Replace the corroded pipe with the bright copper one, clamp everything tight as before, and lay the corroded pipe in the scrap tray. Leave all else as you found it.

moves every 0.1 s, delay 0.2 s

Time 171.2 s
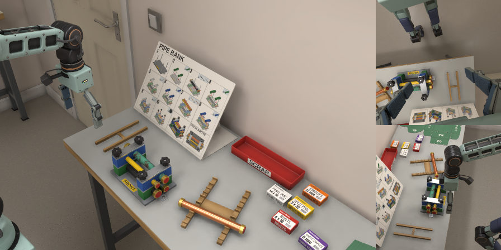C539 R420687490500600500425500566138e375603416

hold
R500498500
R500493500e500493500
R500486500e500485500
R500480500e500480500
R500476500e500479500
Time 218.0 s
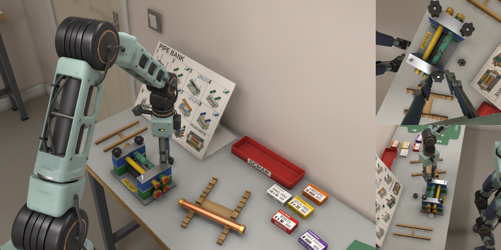C539 R484713472500600500516500599038e454585414

R500500500500557499500
R500500500500557499500
R500500500500557500500
R500501500500557500500
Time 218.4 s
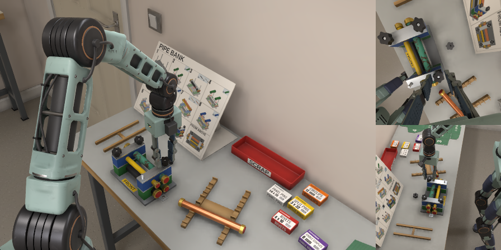C539 R484713472500600500580500560038e447586417

R500500499499553500500
R500500500499533500500
hold
hold
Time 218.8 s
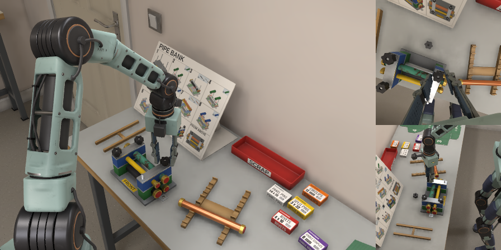C539 R484713472499600500595501469038e441588420

hold
R500500500500498500483
R500500500500492500500
R500500500500473500500
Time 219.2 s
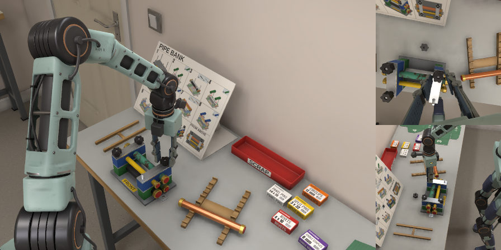C539 R484713472500600500592500460038e440588421

R500500500501454500500
R500500500501445500500
R500500500500442500500
R500500500500442500500
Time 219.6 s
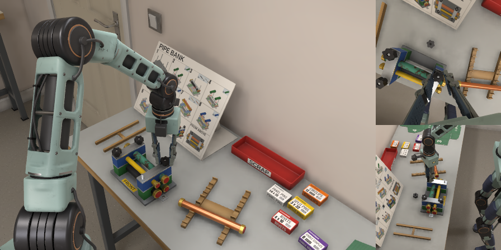C539 R484713472500600500599500487030e443587419

R500500500500443501500
R500500500500442501500e520497491
R499500500500443501500
R499500500500443501500
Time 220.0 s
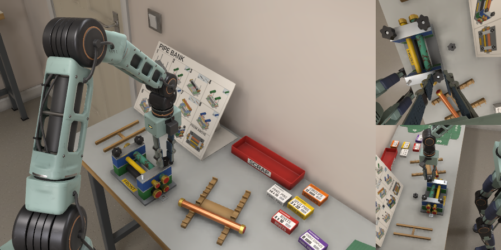C539 R484713472500600500574500568029e449586416

R499500500500442501500
R499500500500443501500
R499500499500443501500
R499500499500443501500
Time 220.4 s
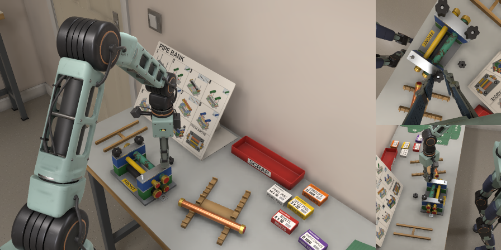C539 R485713472501600500485500599029e457585413

R500500499500444501500
R500500499500443501500
R500500499500443501500
R500500499500443501500
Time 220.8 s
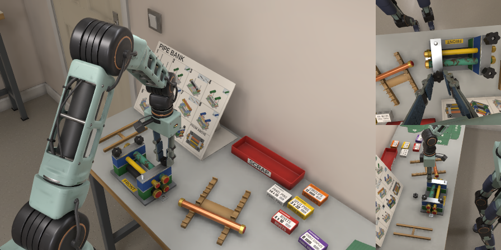C539 R484713472501600500421501561029e463585410

R500500499499443501500
R500500499499442501500
R500500499500443501500
R500500499500443501500
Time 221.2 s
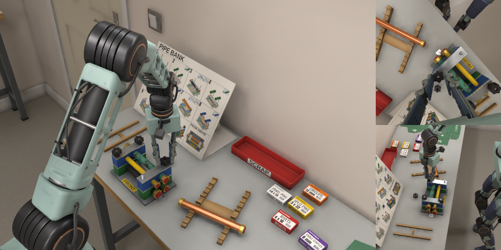C539 R484713472501600500402501479029e470586407

R500500499500444501500
R500500499500443501500
R500500500500443500500
R500500500500443500500
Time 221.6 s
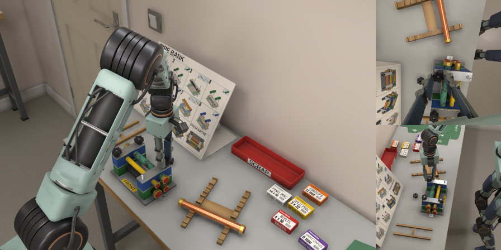C539 R484713472501600500454501411029e478588404

R501500500500443500500
R501500500500444500500
R501500500500443500500
R500500500500442500500e523515493
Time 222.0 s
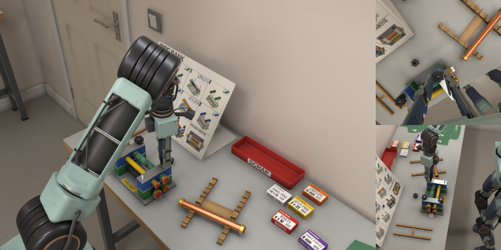C539 R484713472500600500537500407029e485591401

R500500500500446500500
R500500501500467500500
R500500501500489500500
hold
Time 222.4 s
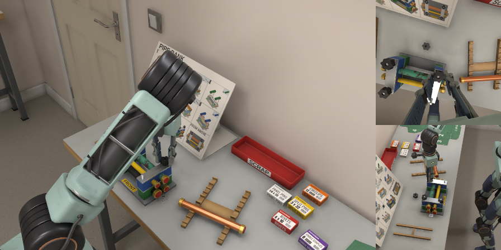C539 R484713472500600500597500477029e494597398

hold
R500500501500502500510
R500500501500507500508
R500500500500527500500
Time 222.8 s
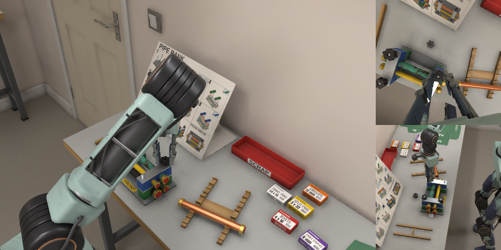C539 R484713472500600500599500487029e495598398

R499500499500547500500
R500500499500556500500
R500500500500557500500
R500500500499557500500
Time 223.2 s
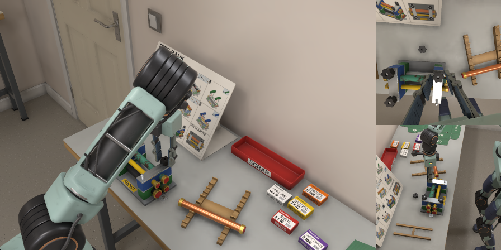C539 R484713472500600500581500441038e492595399

R500500500499557500500
R500500500500556500500
R500499500500558500500
R500499500500557500500
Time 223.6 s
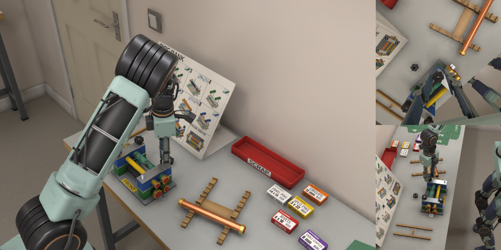C539 R484713472500600500507500400038e483590402

R500500500499557500500
R500500500499557500500
R500500500500558499500
R500500500500558499500
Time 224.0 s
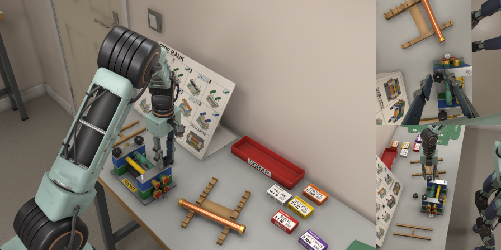C539 R484713472499600500429500430038e476587405

R499500500499557500500
R500500500499557500500
R500500500500557500500
R500500500500557500500
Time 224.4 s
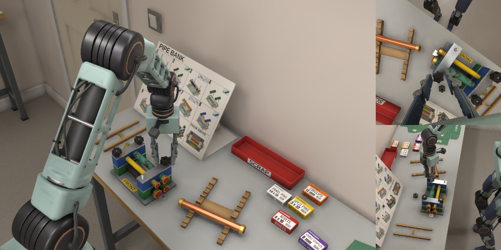C539 R484713472500600500400500510038e468585408

R500500500499557500500
R500500500499557499500
R500500500500557499500
R500500500500557500500
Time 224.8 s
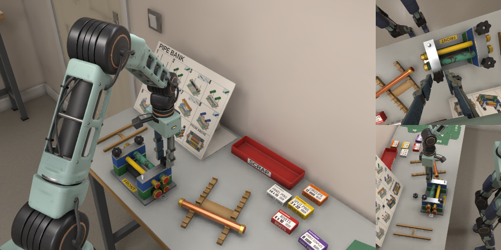C539 R484713472499600500444500583038e461585411

R500500500500558500500
R500500500499558500500
R499500500499557500500
R500500500499556499500e487502505
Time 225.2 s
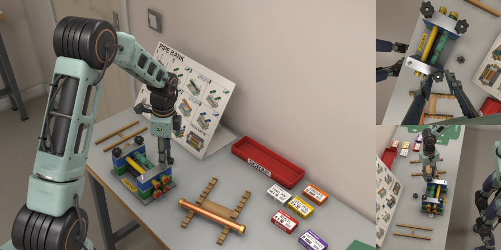C539 R485713472500600500516500599038e454585414

R500500500500557499500
R501500500500557499500
R500500500500558500500
R500500500500557500500
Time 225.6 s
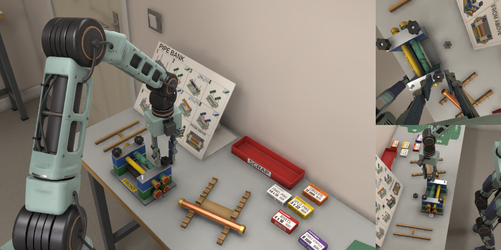C539 R484713472500600500591500542038e448586416

R500500499499552500500
R500500500499532500500
R500500501500511499500
hold
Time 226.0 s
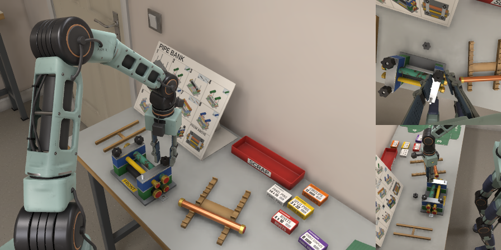C539 R484713472499600500595501470038e441587419

hold
R500500500500498500483
R500500500500492500500
R500500499500473500500
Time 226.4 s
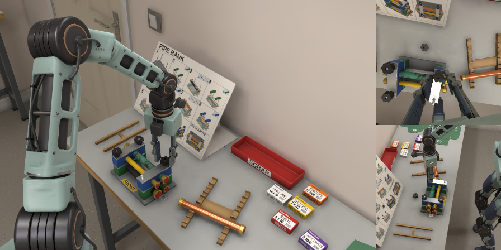C539 R484713472500600500592500460037e440588420

R500500500500453501500
R500500500500445501500
R500500500500444500500
R500500500500442501500
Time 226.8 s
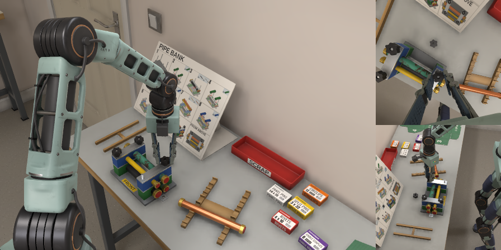C539 R484713472500600500600500499029e443587418

R500500500500442501500
R500500500500443501500
R500501500500443501500
R500501500500443501500
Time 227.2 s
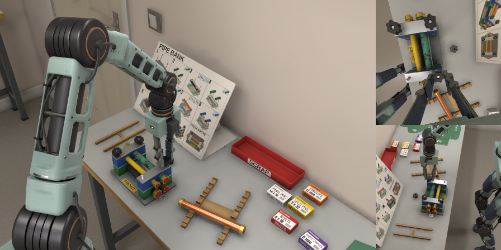C539 R484713472501600500557500582029e450585415

R500501500500444501500
R500501500500443501500
R500501500500443501500
R500501500500442501500
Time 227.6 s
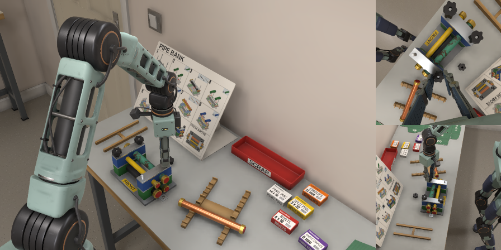C539 R484713472501600500474500597029e456585412

R500501500500442501500
R500501500500443501500
R500501500500443501500
R500501500500444501500
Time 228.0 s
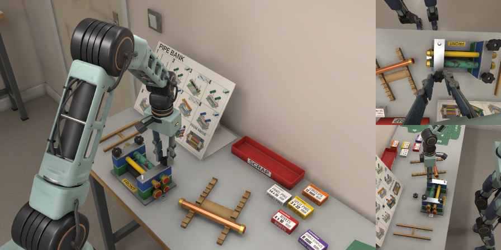C539 R484713472501600500409501542029e463585410

R500501500500443501500
R500501500500443501500
R500501500500443501500
R500501500500443501500e522507492
